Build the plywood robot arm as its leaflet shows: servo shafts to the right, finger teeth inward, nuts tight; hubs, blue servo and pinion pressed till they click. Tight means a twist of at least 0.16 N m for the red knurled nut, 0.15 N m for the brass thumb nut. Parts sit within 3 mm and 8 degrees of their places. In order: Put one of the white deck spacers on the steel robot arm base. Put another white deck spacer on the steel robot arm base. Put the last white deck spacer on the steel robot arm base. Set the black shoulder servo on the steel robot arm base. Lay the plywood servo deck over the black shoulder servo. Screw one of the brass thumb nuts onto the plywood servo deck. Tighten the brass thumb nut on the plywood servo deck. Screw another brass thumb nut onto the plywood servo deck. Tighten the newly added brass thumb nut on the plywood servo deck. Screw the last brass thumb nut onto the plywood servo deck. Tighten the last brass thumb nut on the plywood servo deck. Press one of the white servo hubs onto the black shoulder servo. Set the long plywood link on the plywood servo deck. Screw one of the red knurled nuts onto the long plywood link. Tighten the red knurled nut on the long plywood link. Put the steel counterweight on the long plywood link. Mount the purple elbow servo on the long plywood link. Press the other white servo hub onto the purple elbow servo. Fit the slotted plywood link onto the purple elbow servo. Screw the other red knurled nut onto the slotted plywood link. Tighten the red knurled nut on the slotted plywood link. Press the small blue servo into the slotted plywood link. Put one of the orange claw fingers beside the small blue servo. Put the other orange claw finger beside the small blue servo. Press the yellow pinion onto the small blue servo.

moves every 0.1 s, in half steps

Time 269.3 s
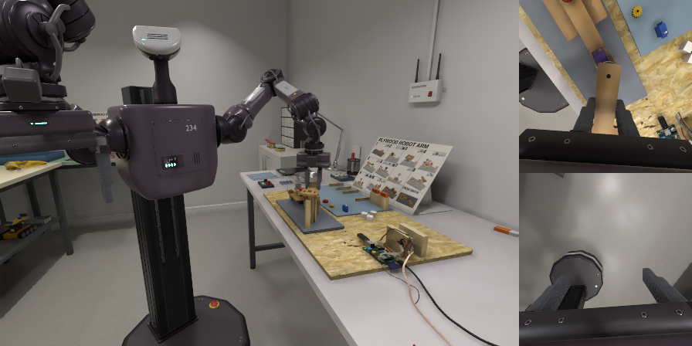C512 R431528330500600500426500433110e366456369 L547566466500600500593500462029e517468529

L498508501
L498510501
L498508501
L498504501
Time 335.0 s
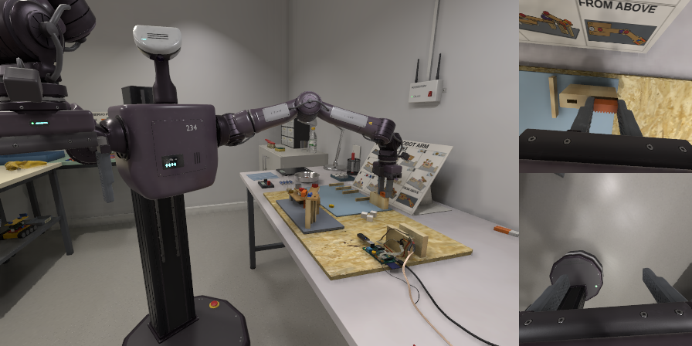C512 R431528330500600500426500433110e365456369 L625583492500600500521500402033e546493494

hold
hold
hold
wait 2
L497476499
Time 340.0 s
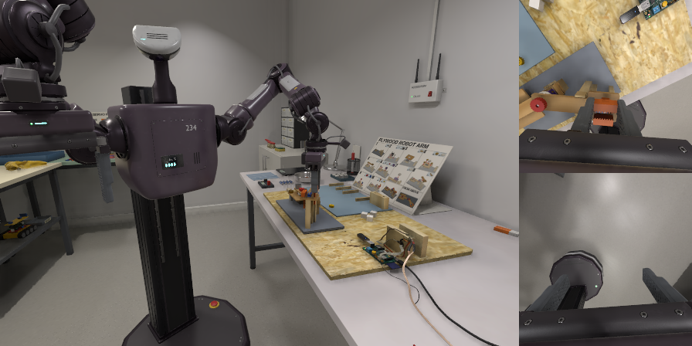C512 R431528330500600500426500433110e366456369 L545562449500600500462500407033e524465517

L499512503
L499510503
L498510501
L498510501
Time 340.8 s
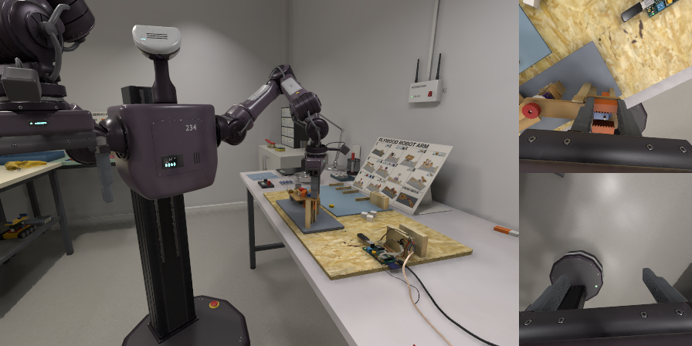C512 R431528330500600500426500433110e366456368 L546566449501600500462500407033e526466516

L498500501
hold
hold
L499500503
hold
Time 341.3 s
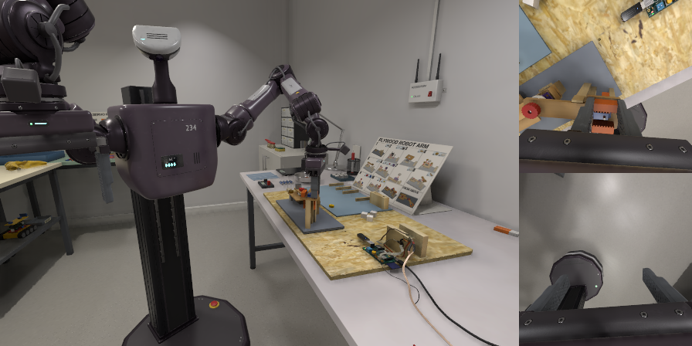C512 R431528330500600500426500433110e366456368 L546566449500600500462500407033e526466516

hold
L499500503500500500510
hold
hold
hold
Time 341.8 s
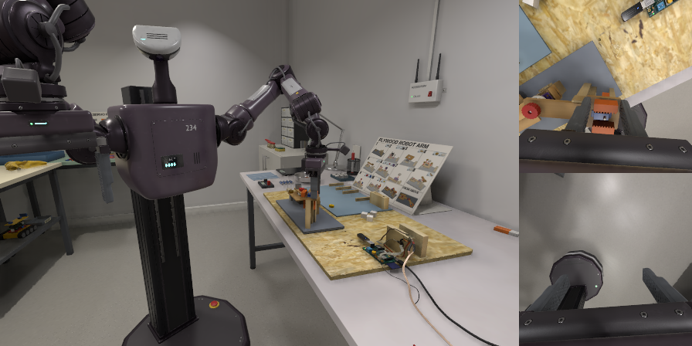C512 R431528330500600500426500433110e366456368 L546566449500600500462500407043e526466516

hold
L498482501
L499460503500500500489
L513454525500490500500
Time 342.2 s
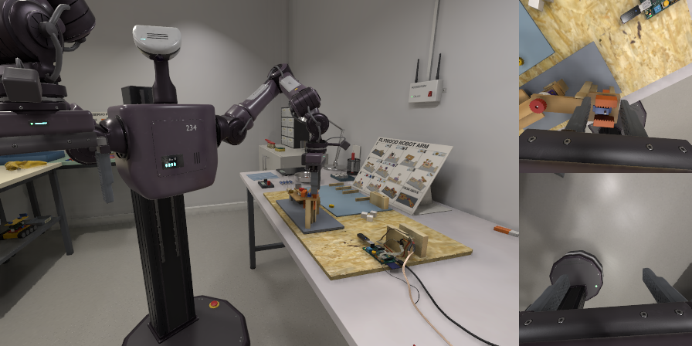C512 R431528330500600500426500433110e366456369 L546561450500600500463500407043e524465517

L531462557500480500500
L546478581500472500500
L554496591500468500500
L555516593502468499500
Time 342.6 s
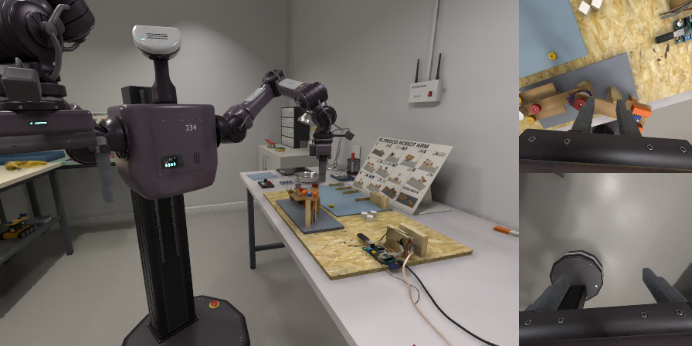C512 R431528330500600500426500433110e366456369 L556558468500600499484499401032e519469529

L552530590502468499500
L550544584502470499500
L546556579502472499500e501516515
L544562575502472499500e505516509
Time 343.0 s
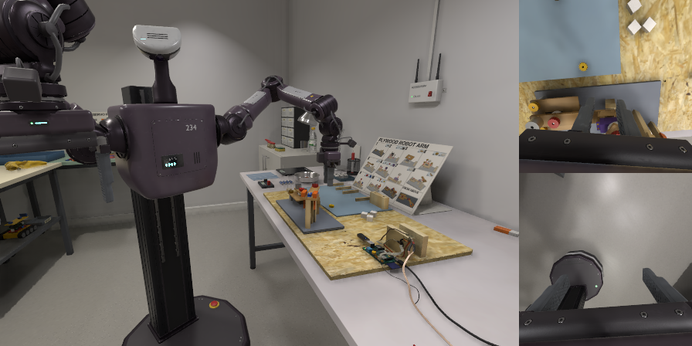C512 R431528330500600500426500433110e366456368 L567568486499600500507500400032e517473535

L541562572502474499500
L532554559501480497500
L525538544501484497500
L513520525
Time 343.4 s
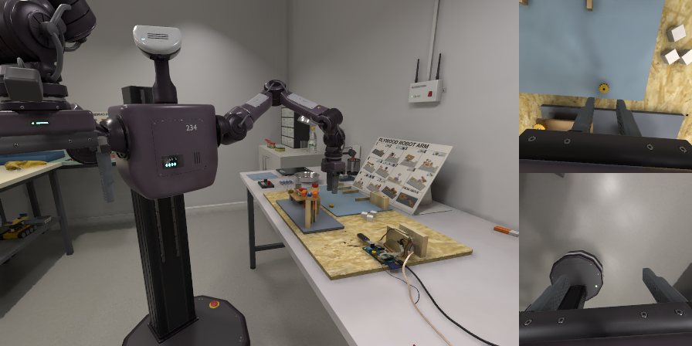C512 R431528330500600500426500433110e366456368 L574579497500600500521500402032e518477537

hold
L498498501
hold
hold
hold
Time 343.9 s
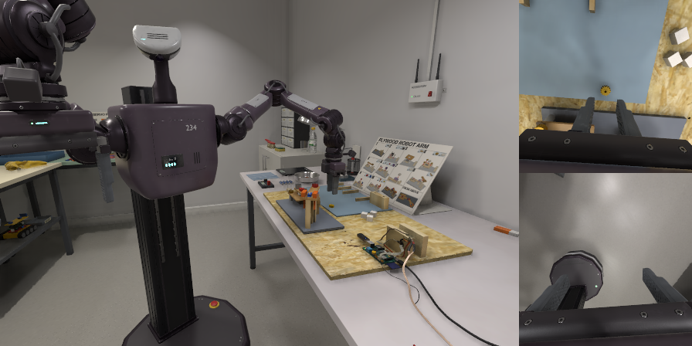C512 R431528330500600500426500433110e366456368 L574580498500600500521500402032e519478537

L498520501500498500500
L498540501
L498554501
L496556501
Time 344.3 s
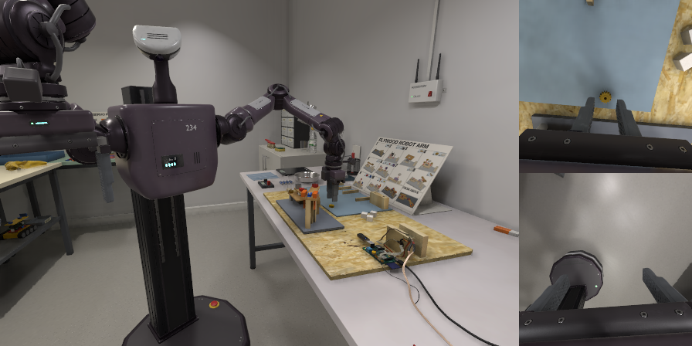C512 R431528330500600500426500433110e366456368 L574589498499600500522501402032e521481537

L496546501
L497532499
hold
L498502501
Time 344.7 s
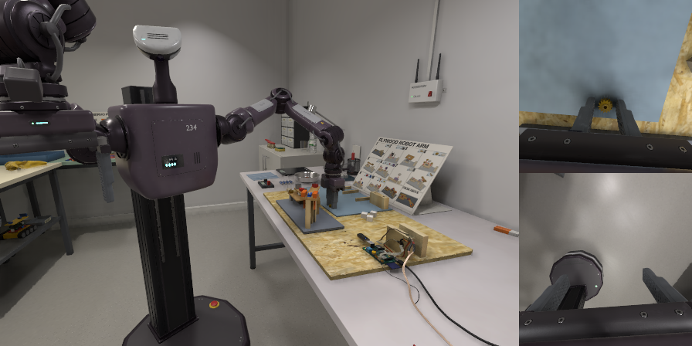C512 R431528330500600500426500433110e366456368 L574595498500600500522500402032e524486537

L498498501
L498498501499500498468
hold
hold
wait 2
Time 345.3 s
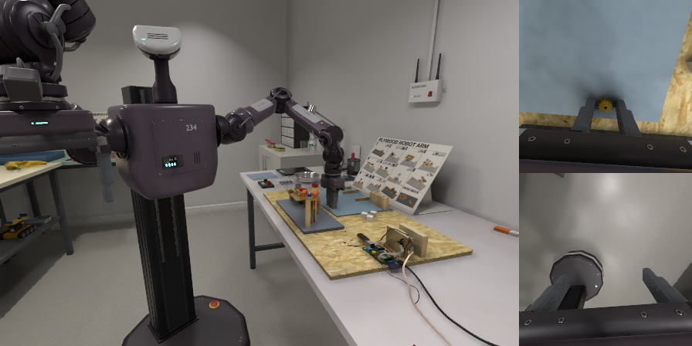C512 R431528330500600500426500433110e366456368 L574595498500600500522500402032e524485537

hold
hold
hold
hold
hold
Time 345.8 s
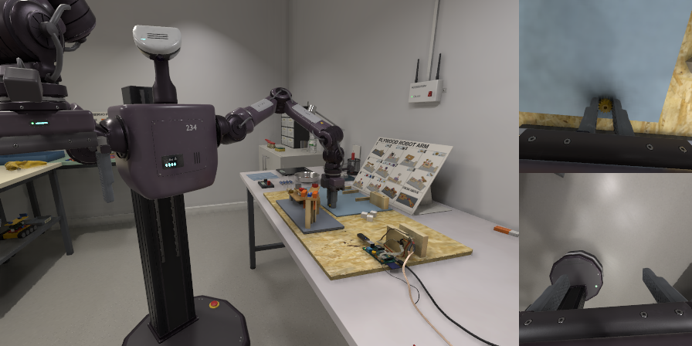C512 R431528330500600500426500433110e366456368 L574595498500600500522500402020e524485537

L495478498500502500500
L491456493
L482434481500508500500
L473420467500514500500
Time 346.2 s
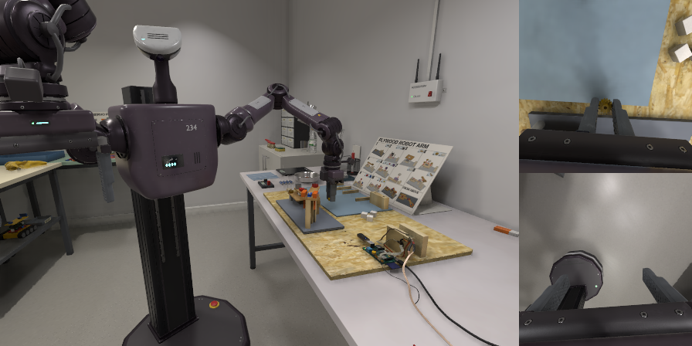C512 R431528330500600500426500433110e366456368 L572585494501600500517500401020e521481537

L467412457500516500500
L461414452501518502500
L461416452501518502500
L460420448499520503500e486468486
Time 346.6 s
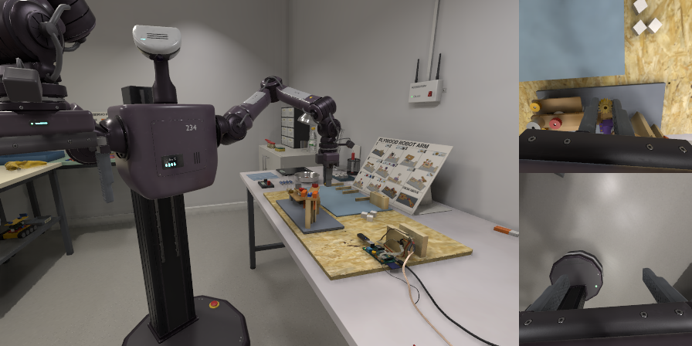C512 R431528330500600500426500433110e366456368 L564566484500600500504500400020e516474536

L453436440498522501500e485454471
L446456432500526500500e495460468
L440478422500530500500e512480468
L438496418499532503500e525492463
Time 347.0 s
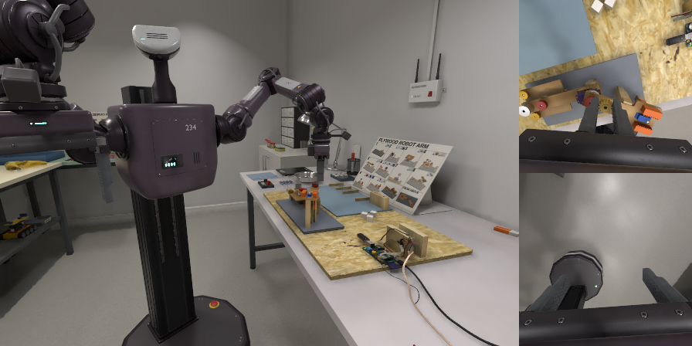C512 R431528330500600500426500433110e366456368 L553558468501600501483501402020e515466530

L441506419499530503500e532496459
L446510426498528501500e534500458
L456512442498522501500e529500462
L469512460498514501500
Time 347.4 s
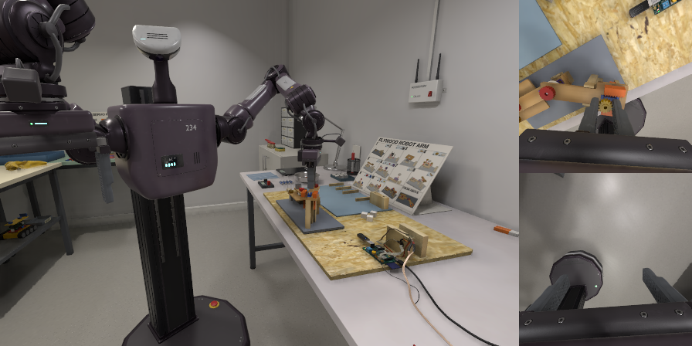C512 R431528330500600500426500433110e366456368 L542560453500600501464500407020e521465522

L482508481498508501500
L494502494
hold
hold
hold
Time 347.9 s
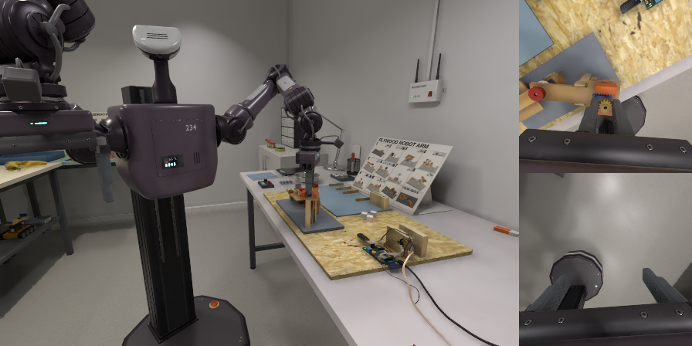C512 R431528330500600500426500433110e366456368 L541561451500600500462500407020e522465520

hold
L501498502
L501498504
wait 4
L498500501
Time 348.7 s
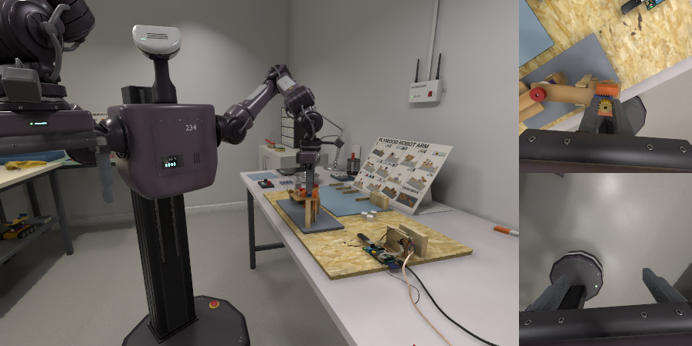C512 R431528330500600500426500433110e366456368 L541561451500600500462500407020e522465520

L498502501
L498504501
L498504501
L498504501
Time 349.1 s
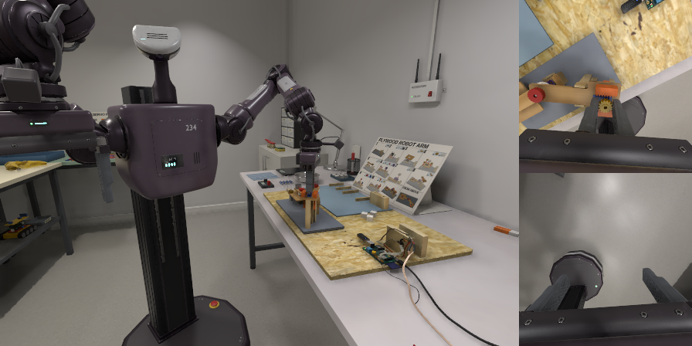C512 R431528330500600500426500433110e366456368 L541562451500600500462500407020e523465520

L499504503
L499506503
L498510501
L498510501
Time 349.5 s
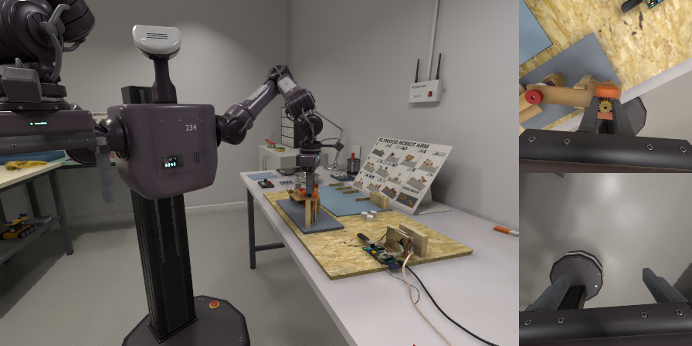C512 R431528330500600500426500433110e366456368 L541564451500600500462500407020e523466519

L499510503
L499508503
L499498503
hold
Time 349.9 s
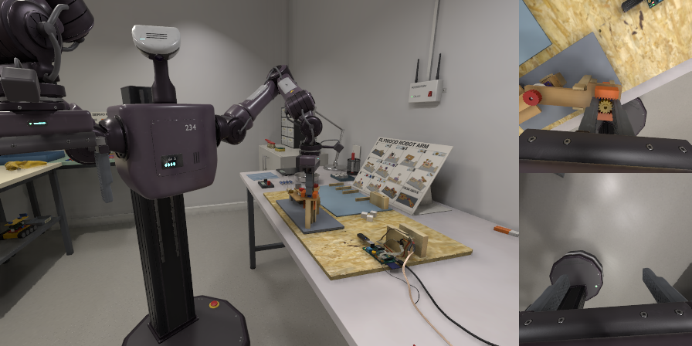C512 R431528330500600500426500433110e366456368 L541564451500600500462500407020e524466519

hold
hold
hold
hold
L498504501
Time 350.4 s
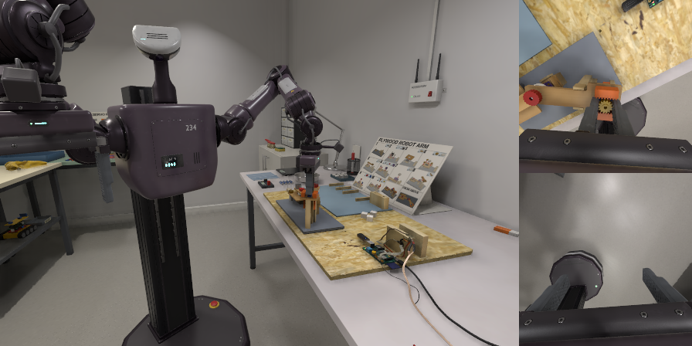C512 R431528330500600500426500433110e366456368 L541564451500600500462500407020e524466519

L498508501
L498510501
L499512503500500500500
L499514503
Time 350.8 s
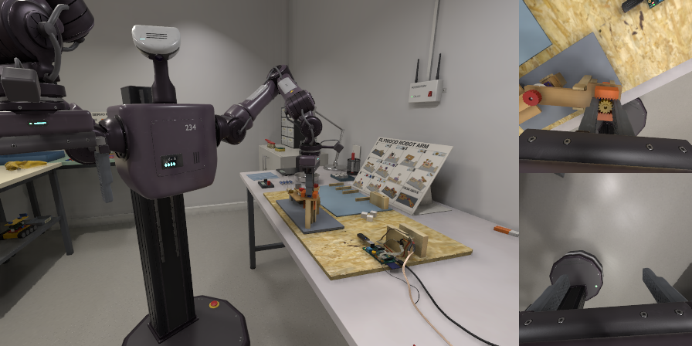C512 R431528330500600500426500433110e366456368 L541564451500600500462500407020e524466519

L499512503
L499506503
L499500503
hold
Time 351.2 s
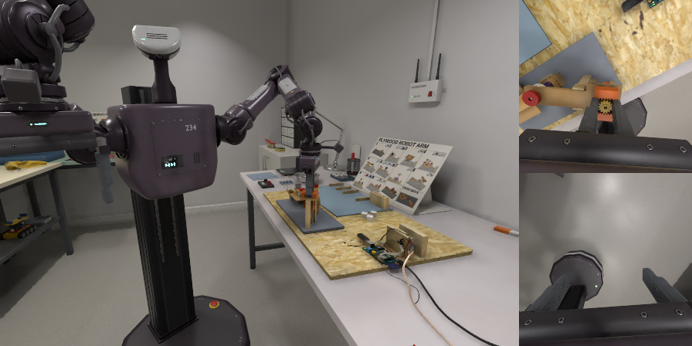C512 R431529330500600500426500433110e366456368 L541565451500600500462500407020e524466519

hold
hold
hold
L499500503500500500510
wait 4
